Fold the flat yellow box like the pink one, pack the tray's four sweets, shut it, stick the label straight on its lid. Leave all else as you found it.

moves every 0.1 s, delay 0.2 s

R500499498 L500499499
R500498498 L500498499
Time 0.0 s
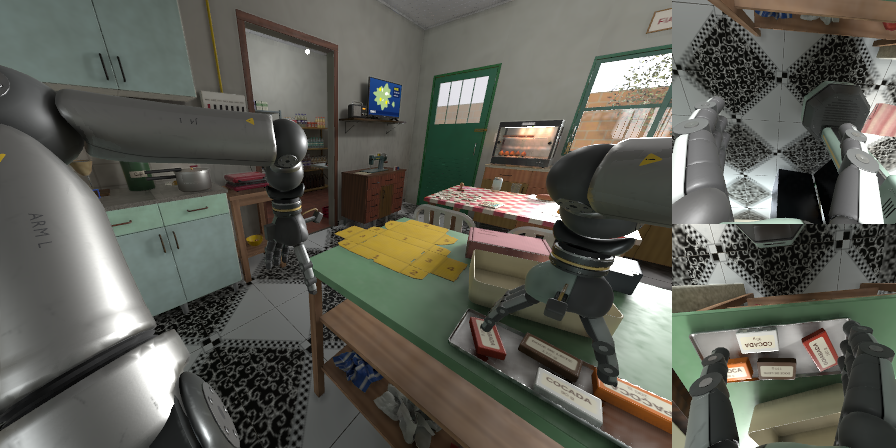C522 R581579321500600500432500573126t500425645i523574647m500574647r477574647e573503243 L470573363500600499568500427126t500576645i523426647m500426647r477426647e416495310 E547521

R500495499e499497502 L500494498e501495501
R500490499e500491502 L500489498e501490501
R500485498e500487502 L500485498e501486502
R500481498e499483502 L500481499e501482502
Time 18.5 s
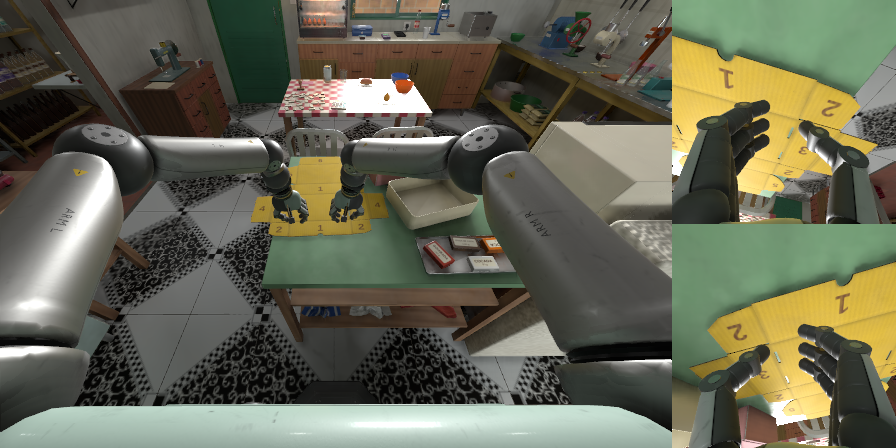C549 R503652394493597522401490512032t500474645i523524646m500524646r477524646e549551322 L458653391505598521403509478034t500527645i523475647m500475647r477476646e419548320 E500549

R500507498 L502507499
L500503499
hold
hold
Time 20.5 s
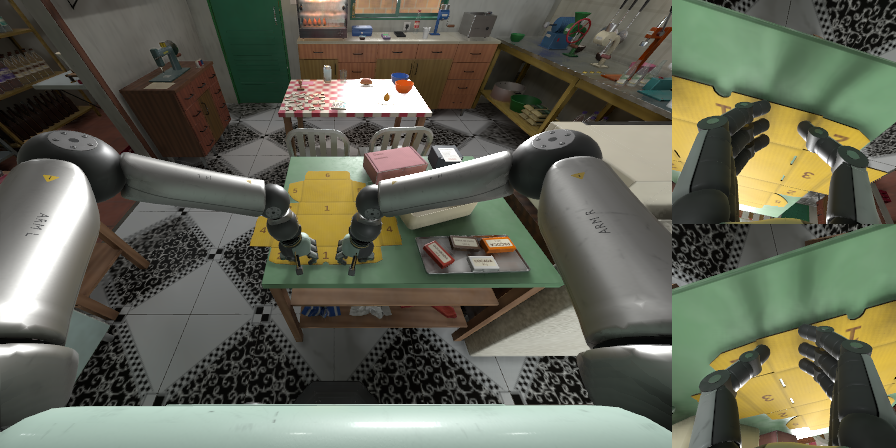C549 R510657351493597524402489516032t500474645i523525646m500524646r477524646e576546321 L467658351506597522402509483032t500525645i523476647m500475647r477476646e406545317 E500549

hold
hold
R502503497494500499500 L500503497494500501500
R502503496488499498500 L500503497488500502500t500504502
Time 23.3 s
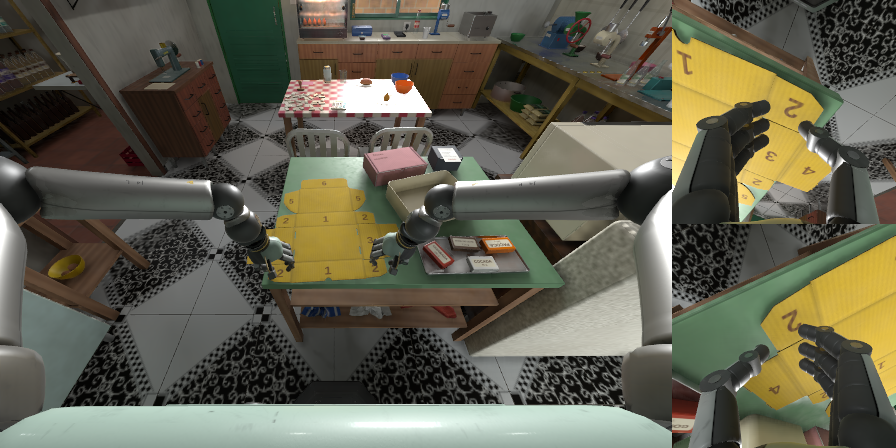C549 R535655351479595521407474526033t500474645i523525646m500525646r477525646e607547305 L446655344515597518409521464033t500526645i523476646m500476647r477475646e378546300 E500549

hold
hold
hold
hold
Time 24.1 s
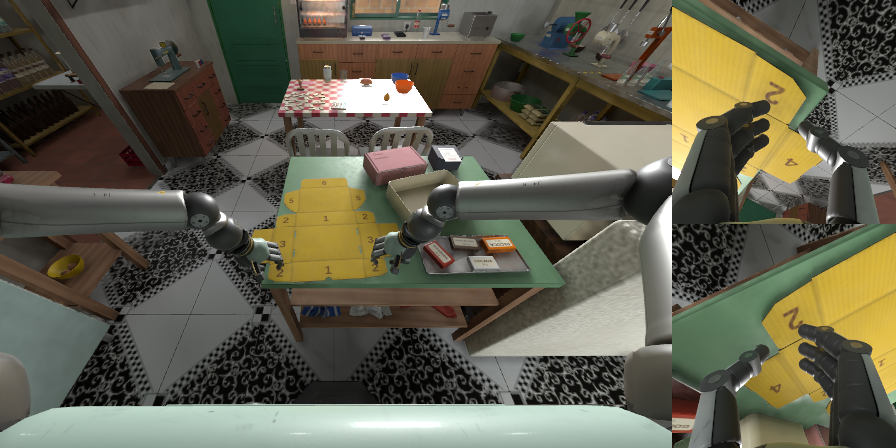C549 R535654351479596521407474526033t500474645i523525646m500525646r477525646e608546305 L442655344517596522411524461033t500526645i523476646m500476647r477475646e375546297 E500549

hold
R497507500 L502503500
R493513501 L503507500500500499500
R492510501 L503509501
R491503500500501500500 L503508501
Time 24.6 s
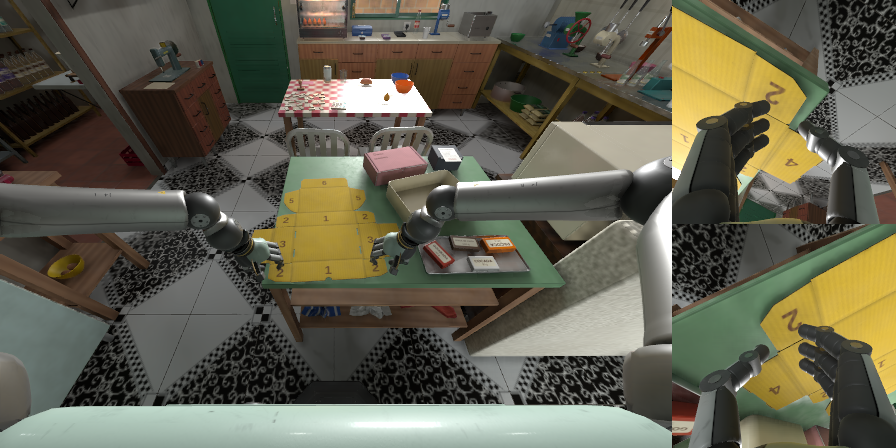C549 R534656351479596521407474526033t500474645i523525646m500525646r477525646e607547306 L442655345517596522411524461033t500526645i523476646m500476647r477475646e375546297 E500549

R489503498 L506505500
R490503498 L509502500
R493503498 L510502500
L511502499
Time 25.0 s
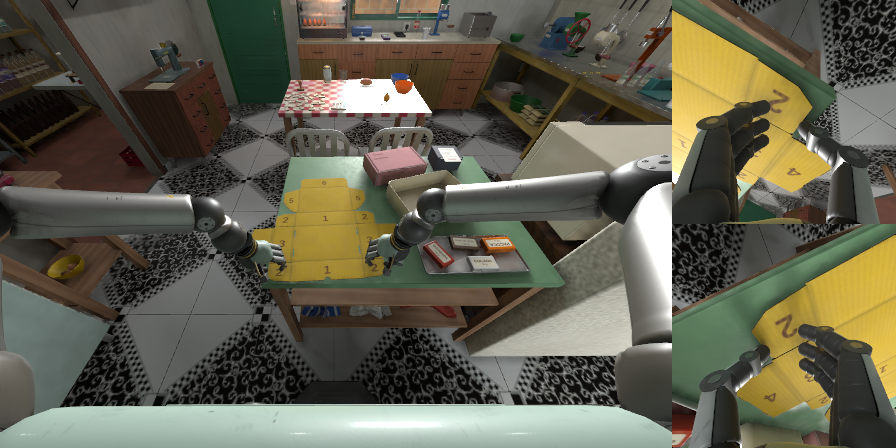C549 R531658351480596521407475527033t500474645i523525646m500525646r477525646e603549309 L444658345517596522411525461033t500526645i523476646m500476647r477475646e377548300 E500549

R497503498 L510503499
Lt500494499
Rt500503500 Lt500492499
Rt500504500 Lt500490499
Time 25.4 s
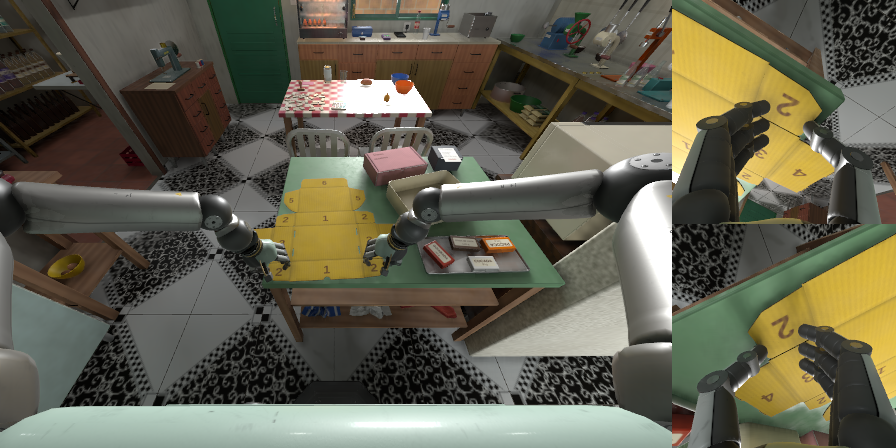C549 R530657352481596521407475527035t500471645i523525646m500525646r477525646e602549310 L446658346516596522411523462039t500532645i523476646m500476647r477475646e379548301 E500549

Lt500489499
R497503498t500505500 Lt500488499
R497501498 L506502497t500487498
R496499498t500506499 L506499498t500486498
R495494498 L507495498t500485498
R494489498t500508499 L508489498t500484497
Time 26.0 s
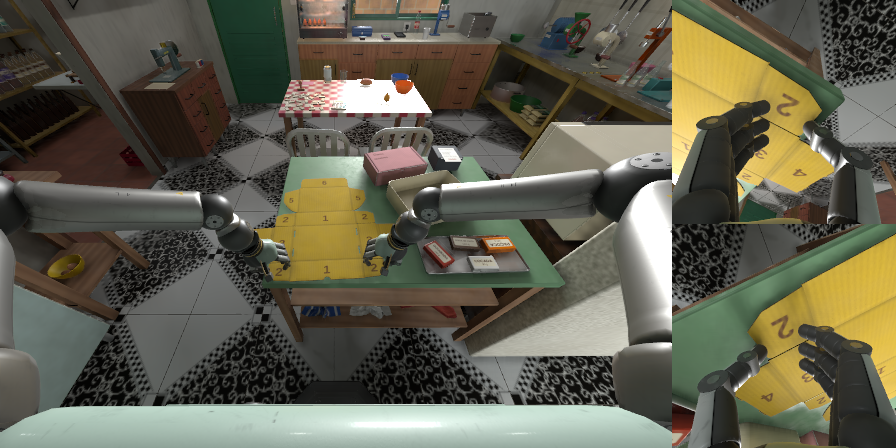C549 R530657351481596521407476527036t500471646i523525646m500525646r477525646e602549309 L446658346515596522410523462038t500532646i523476646m500476647r477475646e379548301 E500549

R492483498501500503500t500510498 L508483499501500497500t500484497
R490480497501500504500t500513497 L510479499502500495500t500483496
R485477497502500507500t500515497e505491496 L515477499503499493500t500482496
R480475497502500511500t500518496 L520475500504499490500t500481495
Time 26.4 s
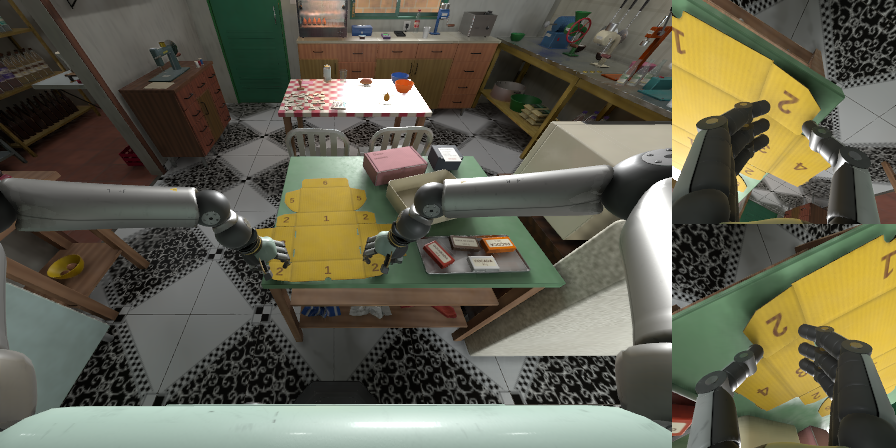C549 R529652351480596521407475527041t500466647i523525646m500525646r477525646e603547309 L447653345517596522411524462038t500531646i523476646m500476647r477475646e378546300 E500549

R475478496503500513500t500521496 L526478500504500487500t500480495
R470484496503500515500t500523495 L531484500505500486500e493503493
R465495496502500515500t500525494 L534495501505500486500t500480494
R464506497502500515500t500522495 L533506504504500487500
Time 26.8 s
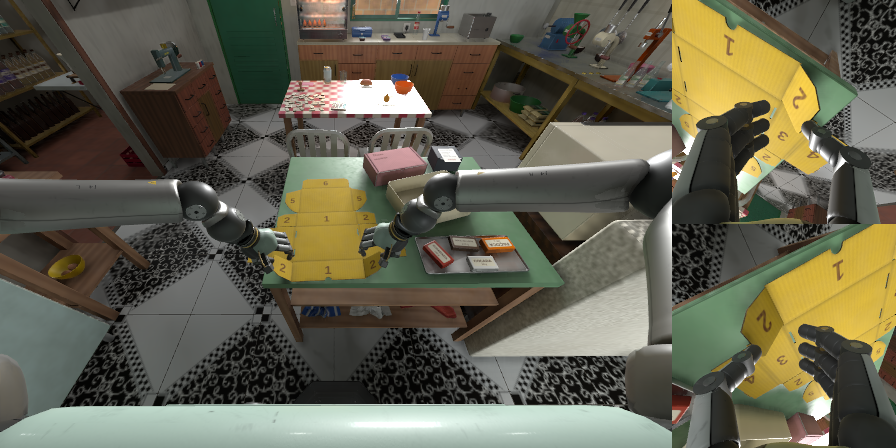C549 R522640352468591526411462525039t500468645i523525646m500525646r477525646e608543307 L455641347529591528415538463030t500523644i523476646m500476647r477475646e373543297 E500549

R470513500503500512500 L527510505503500490500t500498500
R474513498502500508500t500499502 L525511501503500493500t500504503
R477516496t500493504e487515510 L524515498t500510505
R479520496501500500500t500489505e480512514 L521521498501500500500t500514506
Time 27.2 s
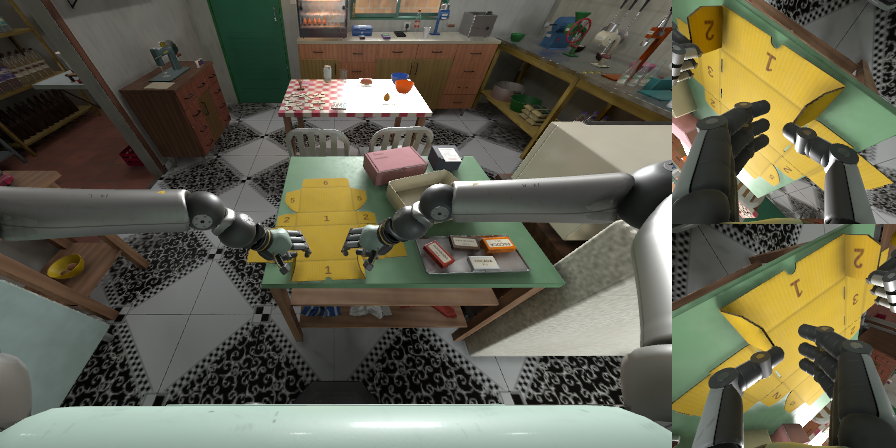C549 R508643349454585528418448524015t500492639i523525646m500525646r477525646e606550306 L468644346541585532421551466014t500508639i523476646m500476647r477475646e376549297 E500549

R483526497500500496500t500486505e475512516 L517527499499500503500t500517506
R487527499499500494500t500486504e473510516 L513527501497500505500t500516504
R493516499499500496500t500487503 L507517500498500504500t500513503
R499504499t500489502 Lt500510502
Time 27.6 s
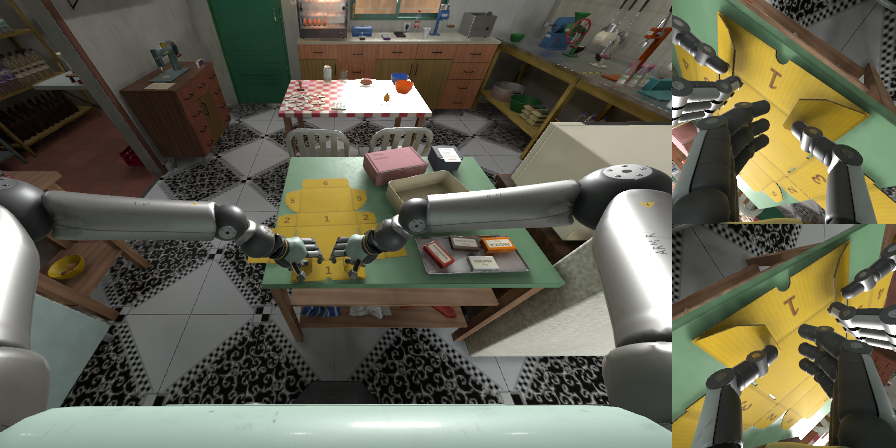C549 R500654349458587527416452524026t500480644i523525646m500525646r477525646e596555313 L476655347538587531419548465028t500522644i523476646m500476647r477475646e385554306 E500549

Rt500488503 Lt500511502
Rt500487503 Lt500511502
Rt500487503 Lt500511502
Rt500486503 Lt500512502
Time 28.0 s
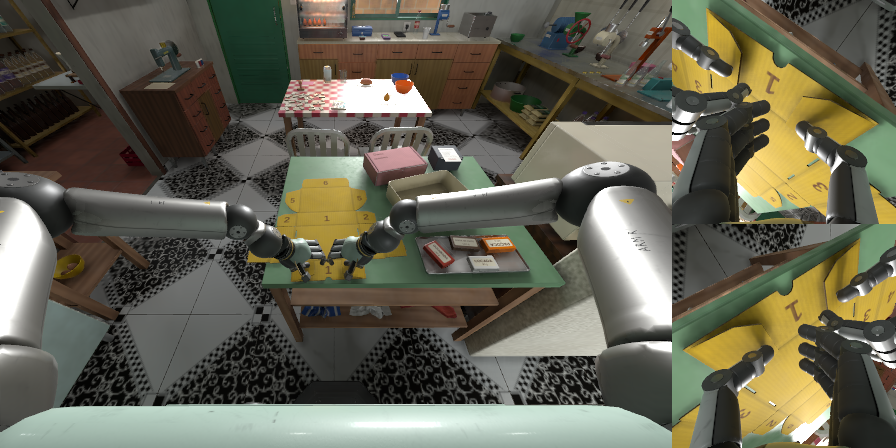C549 R500654349459587527415452524028t500479643i523524646m500525646r477525646e594555314 L476655347537588531419547465030t500523644i523476646m500476647r477475646e386554307 E500549

R501502498499501500500t500485503 L499503498500501500500
R500502497499505500500t500484503 L498502501499505501500t500512503
R499503496500508500500t500484503 L496502503499508501500t500513503e501496501
R499503496500506500500t500485503 L496503503500506500500
Rt500485503 L497503501
hold
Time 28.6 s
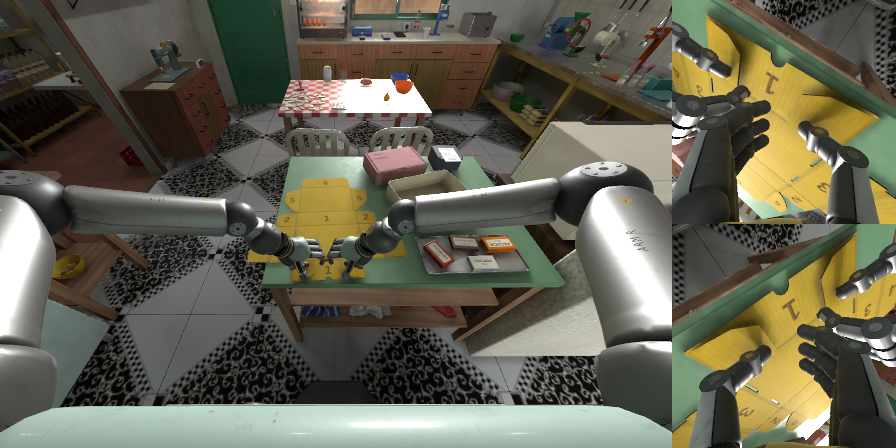C549 R499653349461587531418452530031t500475644i523524646m500525646r477525646e593555314 L476655348539588527416546471033t500526645i523476646m500476647r477475646e386553307 E500549

Rt500486503
R502503496 L498501500
R505493500 L494491502
R511482505 L489480504t500511502
R520477510 L481476506t500506500
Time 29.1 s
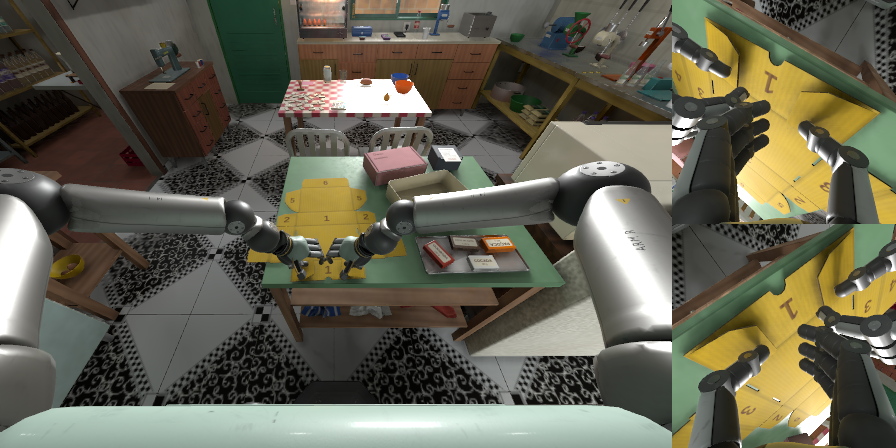C549 R499653349461587530418453531034t500472645i523524646m500525646r477525646e594554314 L475654349539588527416546471035t500529646i523476646m500476647r477475646e385552306 E500549

R528481513500500500500t500498500 L474480509t500501500e485486487
R525488524t500507499e512491493 L478490523t500493499
R518494535t500511498e500493500 L486498538500500501500t500490498
R515501540500500499500t500511498e492497505 L494504539500501505500
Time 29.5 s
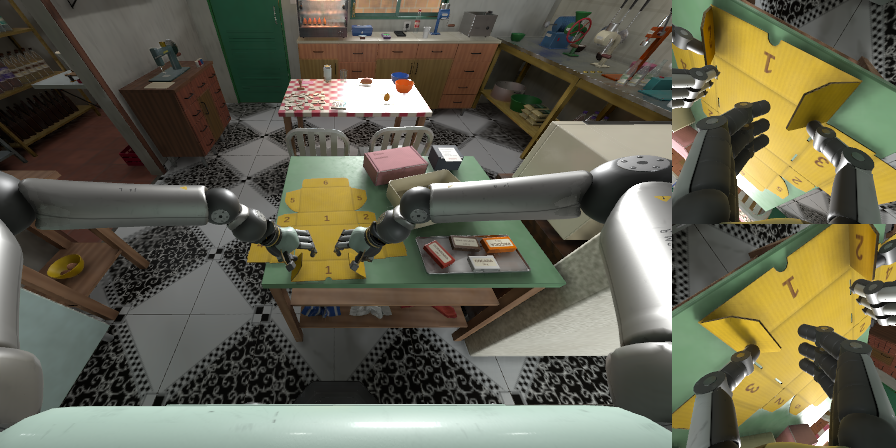C549 R509645354462587530418453531045t500462647i523524646m500525646r477525646e601549310 L466646353539588527416546471043t500536647i523476646m500476647r477475646e380546302 E500549

R518505537499499498500 L500507529499502509500
R528506524499499496500 L504506516499503513500
R537507511498499494500 L506508506499504516500
R541507506498498493500 L507509502499504517500
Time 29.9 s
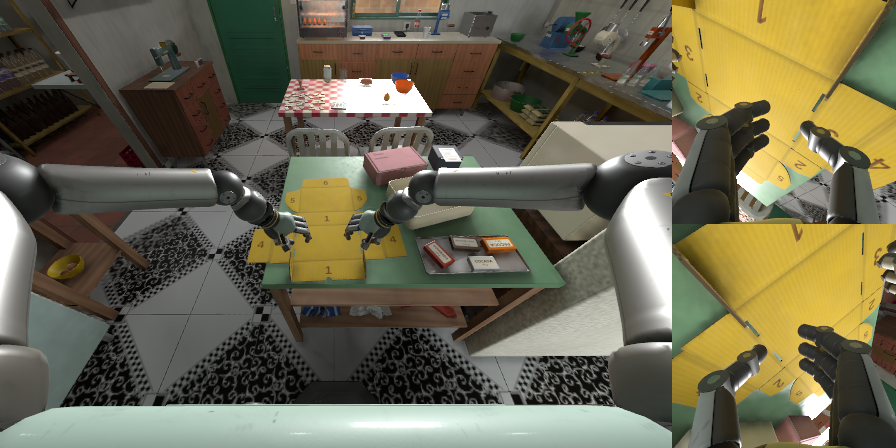C549 R516646370463588529416455531034t500472645i523524646m500525646r477525646e600549310 L464649367532591525412538473034t500527645i523476646m500476647r477475646e391545309 E500549

R542508507498498492500e504495498 L506511502499503517500
R543509507498498492500e501495499 L505513502499502513500
R542509507497498493500e501497499 L504515501500501508500
R541509506497499493500e502500499 L501517500500501504500
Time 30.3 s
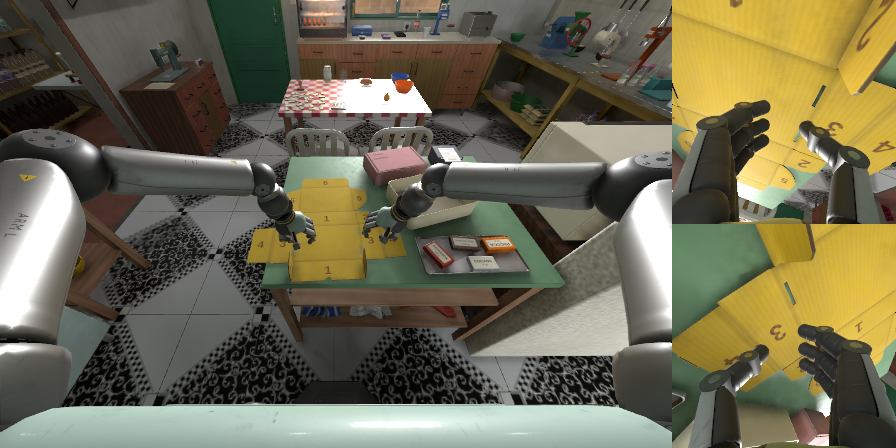C549 R534651374472593525411465530033t500473645i523524646m500525646r477525646e602547309 L466654369510597522404515478034t500527645i523476646m500476647r477475646e407544318 E500549

R538507506498499493500e498500501 L500515500
R524504503499499495500 L500508500
R508501500 L500505499500500500500
Lt500500501
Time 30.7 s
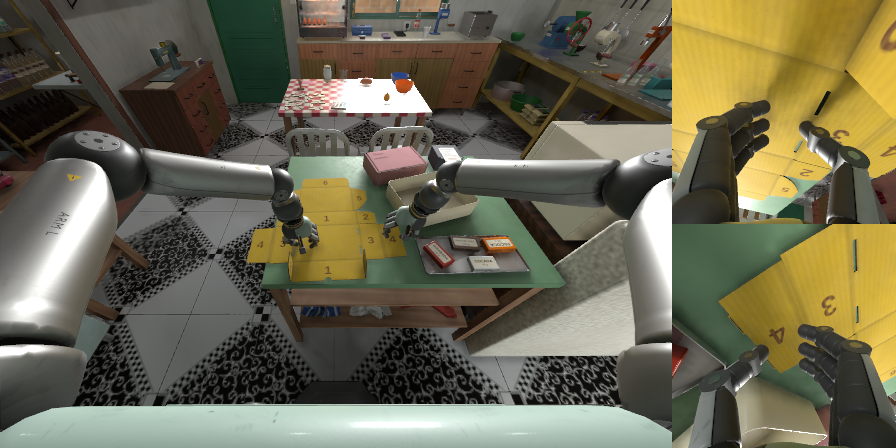C549 R551653377481596521408475529033t500473645i523524646m500525646r477525646e603546308 L466658370505597522403510479033t500526644i523476646m500476647r477475646e411546319 E500549

hold
hold
hold
R499500500 Lt500500501
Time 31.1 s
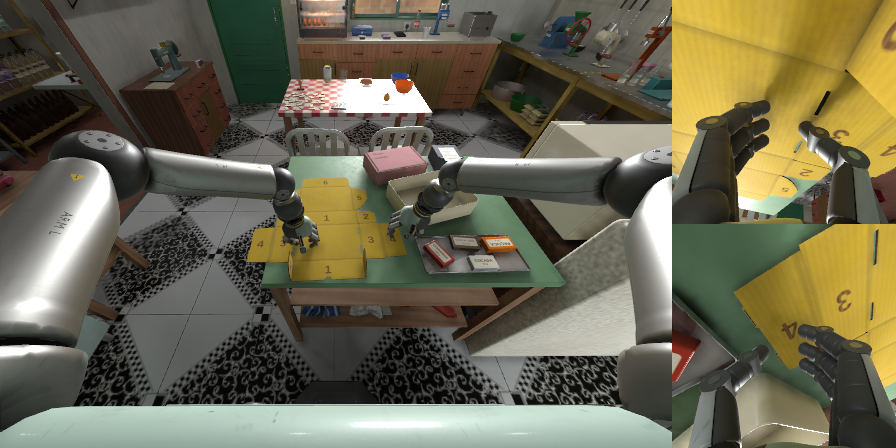C549 R552653377481596521407476529033t500473645i523525646m500525646r477525646e603546309 L466658370504598522403509479033t500526644i523476646m500476647r477475646e412546320 E500549

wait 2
Li500499501
hold
Lt500500501
R500503501
R500511502500499500500 L500506499
R497512501 Lt500500501
R493506500
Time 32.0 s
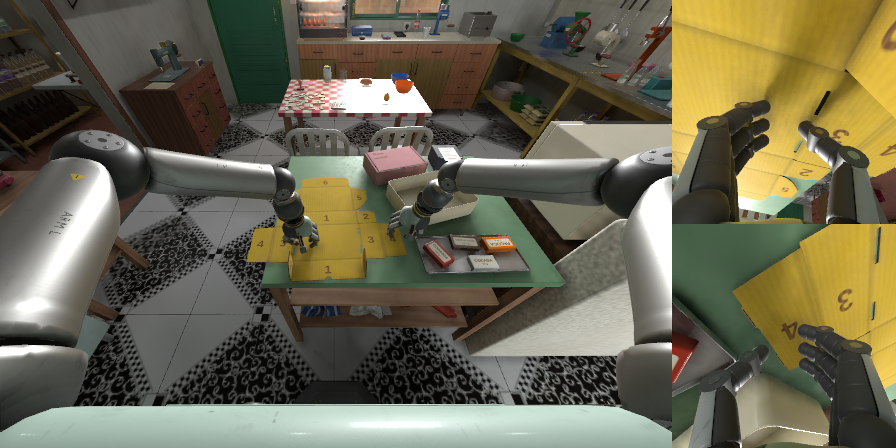C549 R552656378481596521407476528033t500473645i523525646m500525646r477525646e602547309 L466658370504598522403509478033t500526645i523476647m500476647r477475646e412546320 E500549

R491502499 L500507499
R489502499
R491502499
R493502498
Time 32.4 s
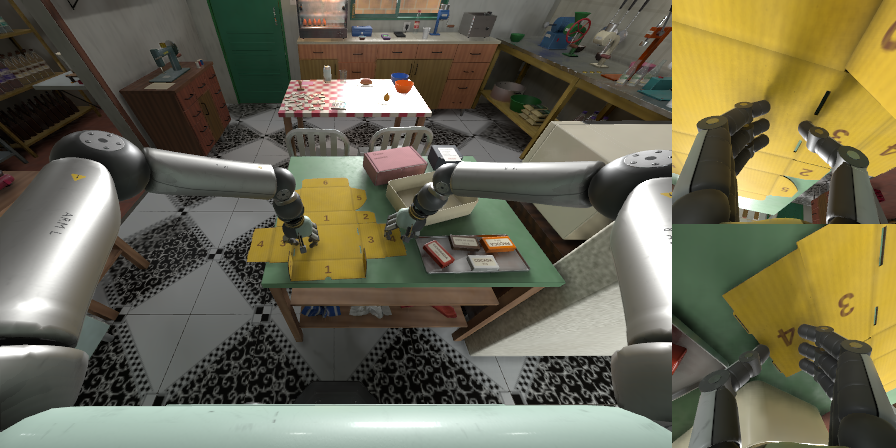C549 R550657379482596521407476528034t500472645i523525646m500525646r477525646e600548311 L466658370504598522403509478033t500526645i523476647m500476647r477475646e412546320 E500549

Rt500504499 Lt500500501
hold
Rt500505499
R496502498t500506499
R496500498t500507499 Li500498501
R496497498
R495493497t500508499
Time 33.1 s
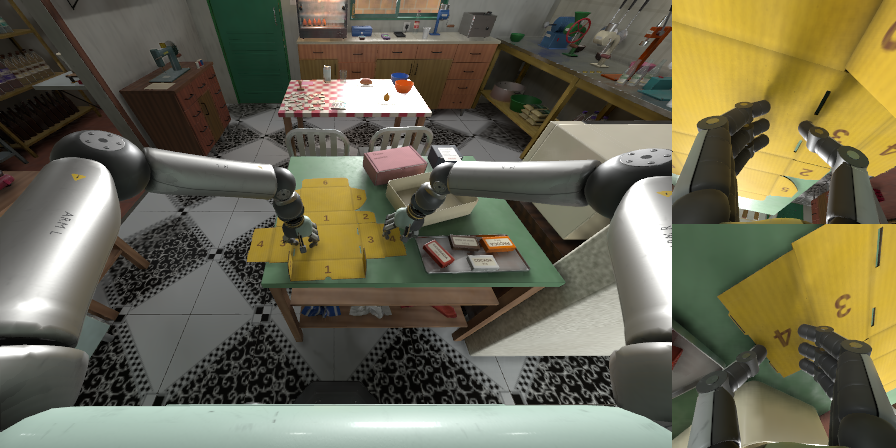C549 R549657379482596521407477528036t500471645i523525646m500525646r477525646e599548311 L466658370504598521403508478033t500526645i523476647m500476647r477475646e412546320 E500549

R493488497499500500500
R490484498498500497500t500509499
R485481499498500494500t500510498 Lt500500501
R480480500497500491500 Li500497501
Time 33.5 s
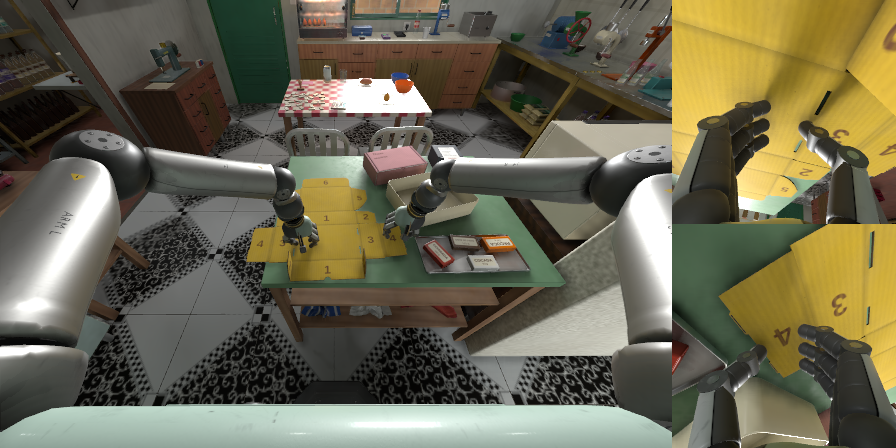C549 R548653378485597520406479528036t500470646i523524646m500525646r477525646e598545311 L466658370503598521403508479033t500526645i523476647m500476647r477475646e412546320 E500549

R474481499496500490500t500512497
R469483499496500489500t500513497e453485518
R467485499497500490500t500515497
R468486498497500494500 Lt500499501i500496501
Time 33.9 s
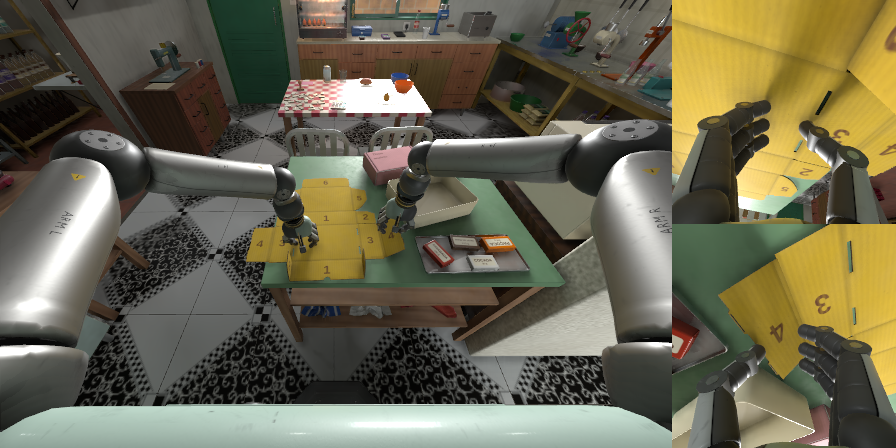C549 R541645378501599515404496529038t500468646i523525646m500525646r477525646e584539318 L466658370503598522403508479034t500527645i523476647m500476647r477475646e412546320 E500549

R476482499499499500500t500516496
R488474500501497505500t500514496
R498473499502498506500t500499500
R501485499501499504500t500492502 Li500499500
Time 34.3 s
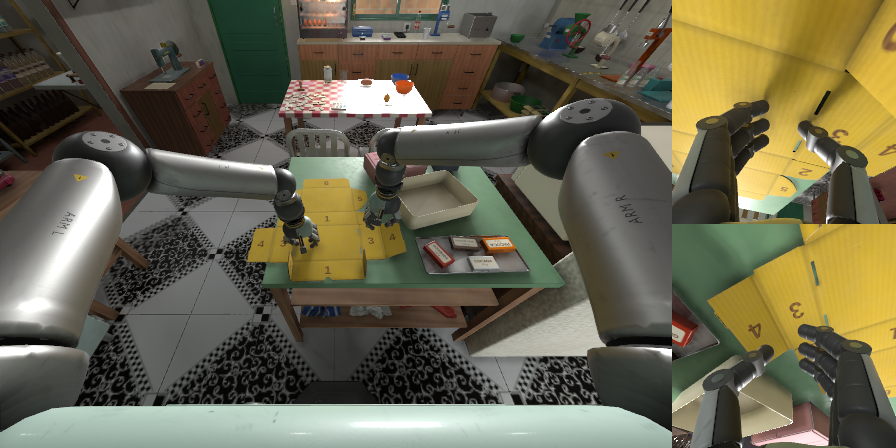C549 R533637377504599513404500527024t500483643i523525646m500525646r477525646e578535319 L467659370504598521403508479032t500525645i523474647m500476647r477475646e413546320 E500549

Lt500501500
Rt500493501 Li500499500
Rt500496501
R500499500
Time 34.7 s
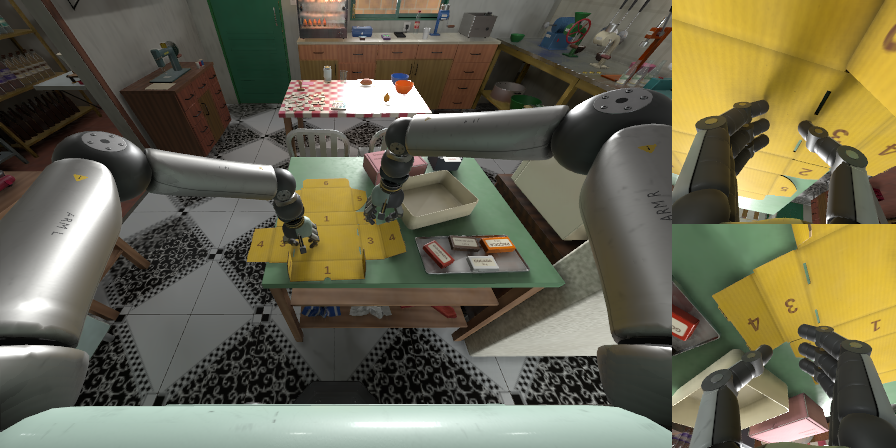C549 R532633377500599514403497526030t500477644i523525646m500525646r477525646e580533318 L466659370503598522403508478033t500526645i523474647m500476647r477475646e413547320 E500549

Li500500501
R502499500
hold
hold
hold
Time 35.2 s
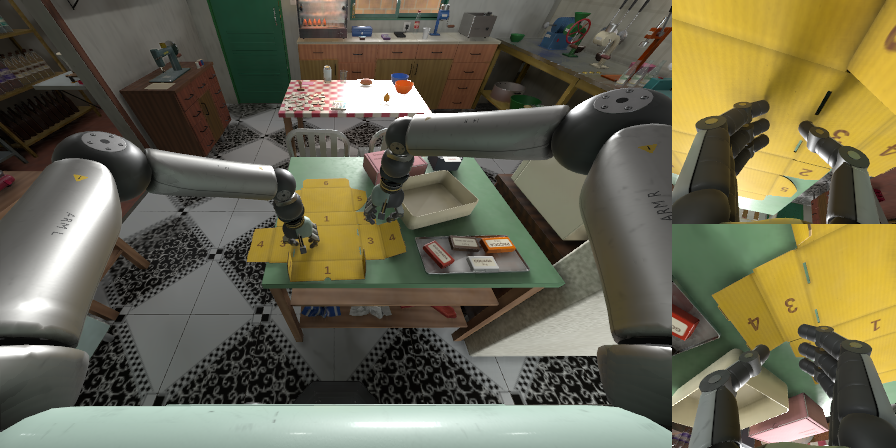C549 R533633377500599514403497526033t500474645i523525646m500525646r477525646e581533318 L466659370504598522403509479034t500527645i523475647m500476647r477475646e413547320 E500549

R485513496502498502500 L494487501
R470525493503495503500 L485470504500499498500
R462530490504494503500 L471473504501497496500i500501499
R463527490505494503500e483517507 L459492498500496495500i500501499e464495485
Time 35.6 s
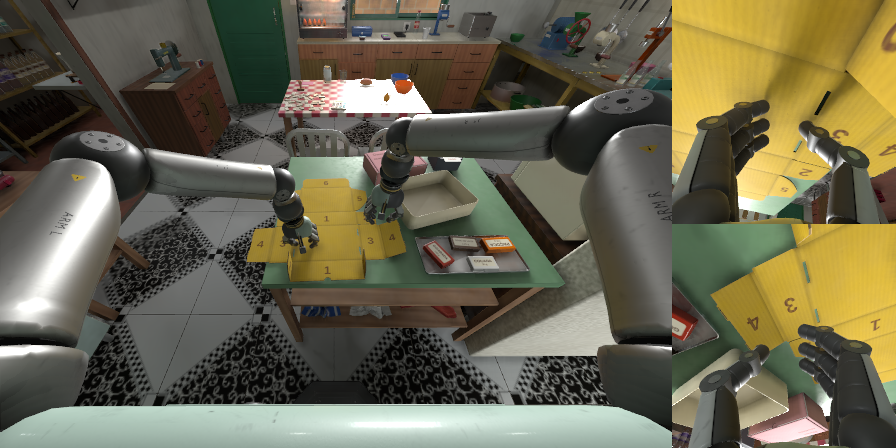C549 R528637376498599516403494523033t500474645i523525646m500525646r477525646e579536318 L464655370504598521403509478033t500526645i523474647m500476647r477475646e408543318 E500549

R464528489504494503500 L452502497499495495500
R468528491504495503500 L451505498499495495500
R480524495 L452507498500495495500e462516478
R493518499501499501500 L452507497500495495500
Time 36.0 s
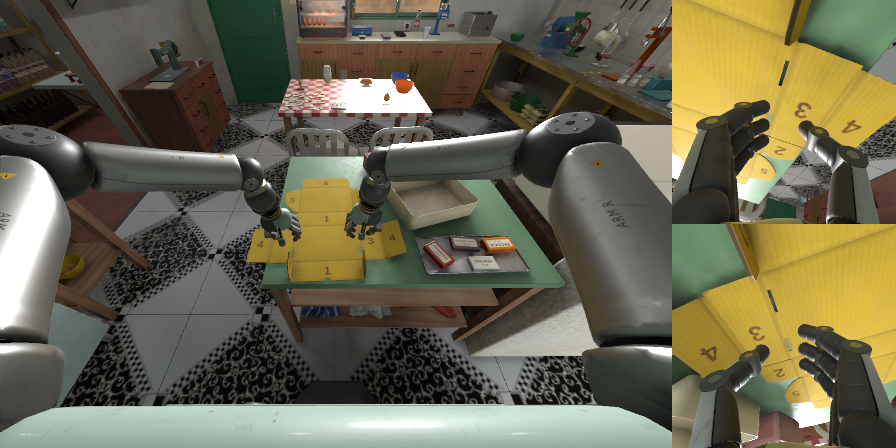C549 R513650372492597521402489514033t500474645i523525646m500525646r477525646e572544321 L447652371510597521405516472033t500526645i523475646m500476647r477475646e392543310 E500549

R499516500500499500500 L451506497499495495500
R500514500500500499500 L456505497499495496500
R500508500 L474503498500497498500
L492501500
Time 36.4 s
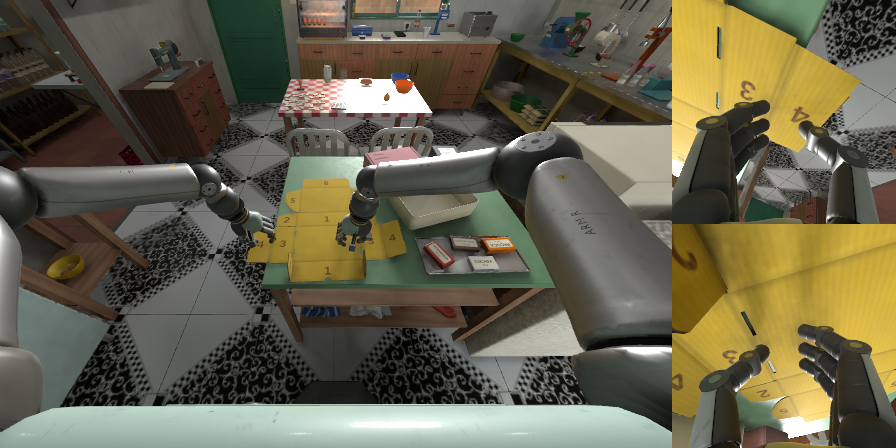C549 R509658372492597522401489512033t500474645i523525646m500525646r477525646e569549322 L427655370516596521409522465033t500526645i523475646m500476647r477475646e378548299 E500549

L501500501500500500500
hold
L501501500
L500507502
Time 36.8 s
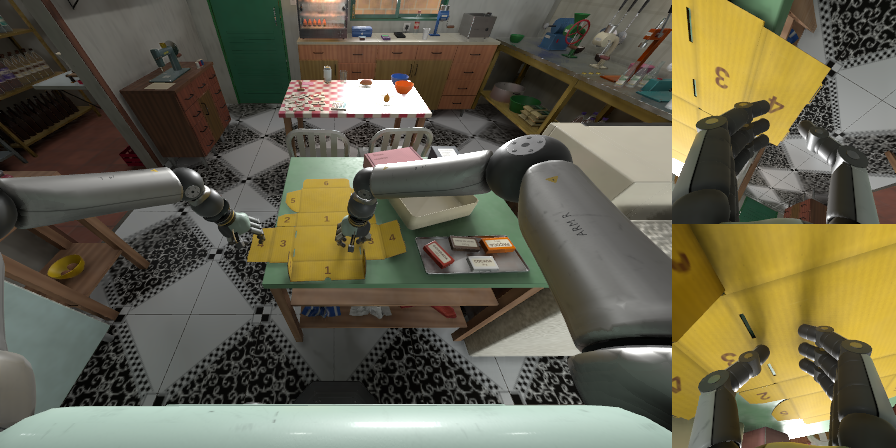C549 R509658373493597522401490513032t500474644i523525646m500525646r477525646e568549323 L422656370517596521410524463033t500526645i523475646m500476647r477475646e377548299 E500549

Ri500499500 L500513504
L504510503
L508502501
L510499500
